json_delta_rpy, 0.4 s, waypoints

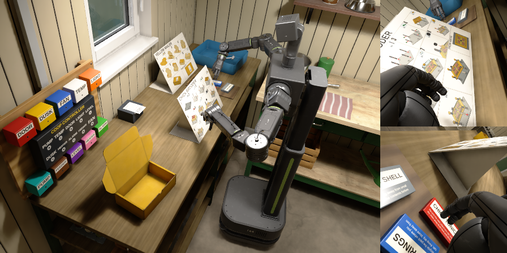R 456 -458 78, 18 0 -98, 3 100 0, 70, tips 13 -2 105, 20 81 105, 5 81 105, -8 34 56, -18 33 50. L 378 201 161, 4 -10 -99, -34 93 -10, 54, tips 13 -9 105, 17 -76 106, 3 -76 106, -10 -77 102, -26 -94 82. Base. Camera 216 1489 1210, 16 -75 -64, -97 -25 6

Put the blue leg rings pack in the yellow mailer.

{"right": {"position": {"x": -0.7, "y": 1.3, "z": -56.8}, "rotation": {"roll": 0.0, "pitch": 0.1, "yaw": 0.5}, "thumb": {"thumb_x": 0.1, "thumb_y": 0.0, "thumb_z": 0.0}, "index": {"index_x": 0.0, "index_y": 0.0, "index_z": -0.8}, "middle": {"middle_x": 0.0, "middle_y": 0.2, "middle_z": 0.0}, "ring": {"ring_x": 0.7, "ring_y": 0.0, "ring_z": 0.0}, "little": {"little_x": 0.7, "little_y": -0.5, "little_z": 0.1}}, "left": {"position": {"x": 0.2, "y": 0.0, "z": -0.1}, "grip": 0.68, "thumb": {"thumb_x": -0.4, "thumb_y": 0.2, "thumb_z": 0.3}, "middle": {"middle_x": 0.0, "middle_y": -0.2, "middle_z": 0.0}, "ring": {"ring_x": 0.2, "ring_y": 0.2, "ring_z": 0.1}, "little": {"little_x": 0.1, "little_y": 0.0, "little_z": 0.0}}, "base": {"forward": 0.0, "left": 0.1, "turn_left": 0.0}}
